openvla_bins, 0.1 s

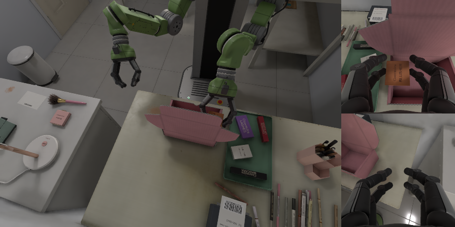R -173 -122 683, 12 96 24, -99 11 3, 26, tips 18 -21 147, 18 21 146, -18 21 146, -18 -21 146. L 159 23 598, -13 94 32, -96 -20 20, 49, tips 18 32 146, 18 -32 146, -18 -35 147, -18 33 147. Base. Camera 691, -8 -45 -89

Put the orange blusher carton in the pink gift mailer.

128 128 128 128 128 128 53 128 128 128 128 128 128 128 128 128 128 128 128 115 131 131 128 128 128 100 128 128 128 128 128 128 128 128 128 128 128 128 128 128 128
